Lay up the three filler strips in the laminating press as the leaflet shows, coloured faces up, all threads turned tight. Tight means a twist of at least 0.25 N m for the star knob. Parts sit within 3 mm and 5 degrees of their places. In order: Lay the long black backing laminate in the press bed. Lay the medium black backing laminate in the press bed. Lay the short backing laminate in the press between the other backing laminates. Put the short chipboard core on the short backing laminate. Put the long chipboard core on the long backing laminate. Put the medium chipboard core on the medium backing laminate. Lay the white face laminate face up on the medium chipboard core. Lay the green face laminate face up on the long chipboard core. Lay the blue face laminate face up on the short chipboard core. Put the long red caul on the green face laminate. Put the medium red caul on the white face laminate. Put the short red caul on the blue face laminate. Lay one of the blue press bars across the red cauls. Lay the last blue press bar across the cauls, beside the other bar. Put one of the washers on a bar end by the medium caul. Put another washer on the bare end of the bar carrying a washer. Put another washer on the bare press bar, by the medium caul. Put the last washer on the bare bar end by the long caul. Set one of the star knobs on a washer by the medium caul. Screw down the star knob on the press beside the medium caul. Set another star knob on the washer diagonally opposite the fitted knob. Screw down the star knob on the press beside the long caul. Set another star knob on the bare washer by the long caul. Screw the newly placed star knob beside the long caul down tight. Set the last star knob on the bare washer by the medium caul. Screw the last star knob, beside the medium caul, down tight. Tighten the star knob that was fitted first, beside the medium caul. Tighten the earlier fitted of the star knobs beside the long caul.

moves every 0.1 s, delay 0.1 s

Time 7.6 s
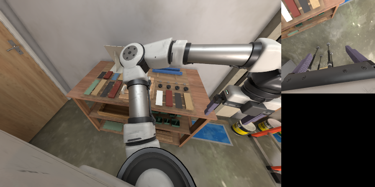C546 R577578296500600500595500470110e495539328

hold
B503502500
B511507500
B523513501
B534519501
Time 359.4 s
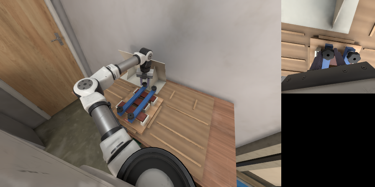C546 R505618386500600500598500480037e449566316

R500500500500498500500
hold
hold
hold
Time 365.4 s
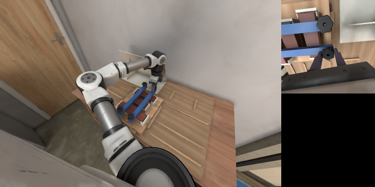C546 R522617375500600500545500589037e453560318

R500500500500508500500
R500500500500508500500
R500500500500508500500
R500500500500508500500
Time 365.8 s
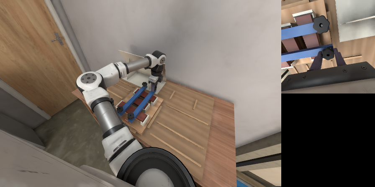C546 R522617375500600500553500585037e453560318

R500500500500509500500
R500500500500509500500
R500500500500508500500
R500500500500508500500
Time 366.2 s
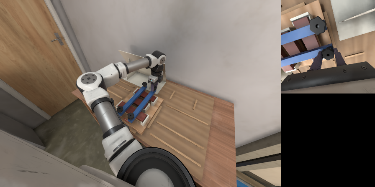C546 R522617375500600500562500578037e453561318

R500500500500508500500
R500500500500508500500
R500500500500509500500
R500500500500509500500
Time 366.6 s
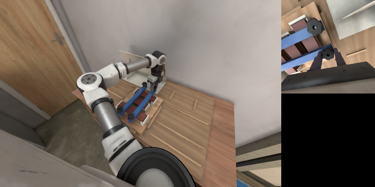C546 R522617375500600500570500571037e453561318

R500500500500508500500
R500500500500508500500
R500500500500509500500
R500500500500509500500
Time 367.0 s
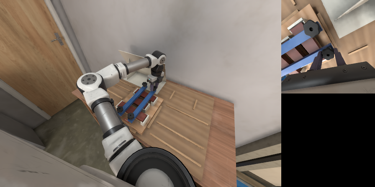C546 R522617375500600500577500564037e453562318

R500500500500508500500
R500500500500508500500
R500500500500508500500
R500500500500509500500
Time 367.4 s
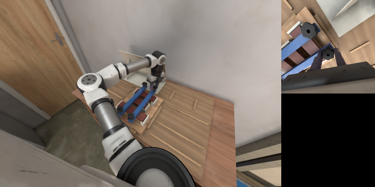C546 R522617375500600500583500556037e453562318

R500500500500509500500
R500500500500508500500
R500500500500508500500
R500500500500509500500
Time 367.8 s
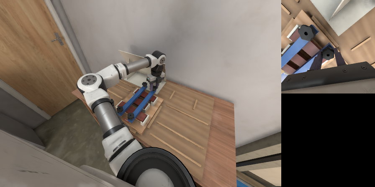C546 R522617375500600500588500547037e453562318

R500500500500509500500
R500500500500509500500
R500500500500509500500
R500500500500508500500
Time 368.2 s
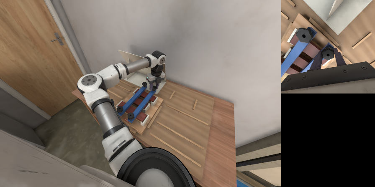C546 R522617375500600500593500537037e453563318

R500500500500508500500
R500500500500509500500
R500500500500509500500
R500500500500509500500
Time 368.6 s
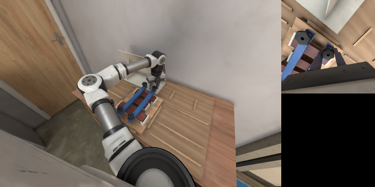C546 R522617375500600500596500527037e453563318

R500500500500509500500
R500500500500509500500
R500500500500509500500
R500500500500498500500
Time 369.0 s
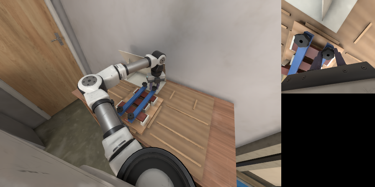C546 R522617375500600500599500517037e453564318

hold
hold
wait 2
R500500500500502500500
R500500500500505500516
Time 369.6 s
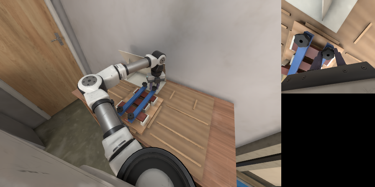C546 R522617375500600500598500520037e453564318

R500500500500506500500
hold
hold
hold
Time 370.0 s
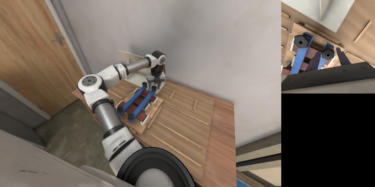C546 R522617375500600500599500515053e453564318

hold
R500489500
R499478499500498500500
R493477494500485500500
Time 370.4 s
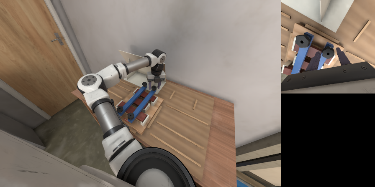C546 R522613375500600500599500516053e453561318

R485482488500471500500
R480488484500461500500
R477494481500456500500
R476497480500455500500
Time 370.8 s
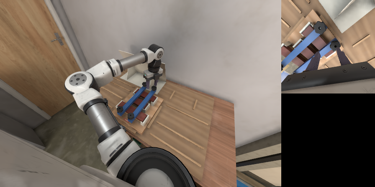C546 R514607368500600501576500564053e446556310

R476498480499455500500
R476499480499454500500
R476500479500454500500
R476500479500455500500
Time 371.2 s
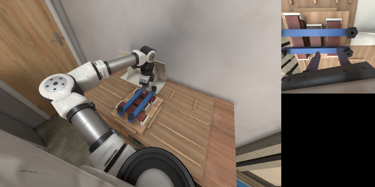C546 R504607359500600500518500598053e437551299

R476500480500455500500
R475500480500454500500e484493471
R475500480499454499500e482504472
R476501480499455499500e485500471
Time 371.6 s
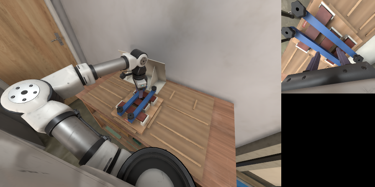C546 R493607350500600500451500587053e430548286

R476501480500455500500e488496470
R476501480500454501500e486505471
R476502480500454500500e487505470
R476503480499455500500
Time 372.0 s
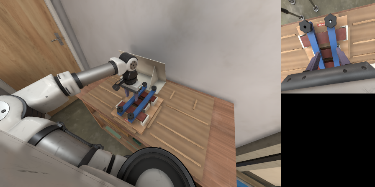C546 R483607341500600501407500536053e424549272

R476502480499455500500e494492468
R478503481500456500500e491506470
R479504482500459500500e492507472
R481505484499464500500
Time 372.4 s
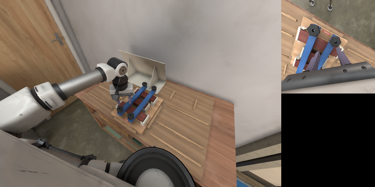C546 R473609332500600500404501471053e421549259

R484506487500470500500
R491511492500480500500
R495516496500489500500
R498516499500495500500
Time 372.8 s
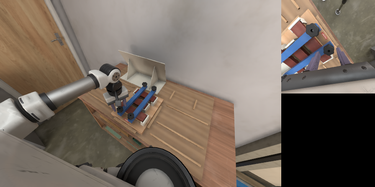C546 R468614328500600500419501442053e420548252

R500513500
R501507500
hold
R500500500
